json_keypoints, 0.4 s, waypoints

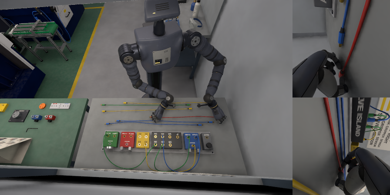R 369 -153 3, -21 -73 -65, 96 -28 1, 1, tips 18 35 106, 18 58 109, 6 45 63, -10 42 56, -22 42 51. L 527 393 3, 21 70 -68, -96 28 0, 10, tips 17 -28 106, 20 -63 108, 7 -43 66, -9 -40 59, -21 -40 53. Base. Camera 760 -217 1053, -49 5 -87, 24 97 -8
{"right": {"points": [394.0, -65.2, 81.1, 358.8, -150.2, 3.4, 379.4, -156.2, 3.5], "thumb": [17.7, 34.8, 106.4], "index": [18.2, 57.8, 108.5], "middle": [6.2, 44.6, 62.7], "ring": [-10.4, 42.1, 56.1], "little": [-21.8, 41.6, 51.1]}, "left": {"points": [502.5, 308.5, 84.8, 512.9, 397.0, 3.0, 541.7, 388.5, 3.1], "thumb": [16.5, -28.1, 106.4], "index": [19.6, -63.1, 107.6], "middle": [6.6, -43.3, 66.3], "ring": [-9.2, -40.2, 58.9], "little": [-21.3, -40.3, 53.3]}, "base": [0.0, 0.0, 0.000]}

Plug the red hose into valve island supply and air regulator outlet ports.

{"right": {"points": [394.7, -65.1, 78.6, 359.6, -150.9, 1.7, 378.8, -156.4, 1.7], "thumb": [20.5, 54.0, 94.2], "index": [22.3, 39.0, 95.0], "middle": [6.2, 43.7, 63.0], "ring": [-10.6, 42.4, 55.8], "little": [-21.3, 41.0, 51.1]}, "left": {"points": [503.0, 308.0, 82.8, 514.3, 396.1, 0.9, 541.0, 388.3, 0.9], "thumb": [17.2, -33.4, 106.4], "index": [17.2, -62.6, 107.7], "middle": [6.6, -43.2, 74.1], "ring": [-9.9, -39.7, 66.4], "little": [-20.8, -38.6, 59.4]}, "base": [1.2, 0.0, 0.001]}
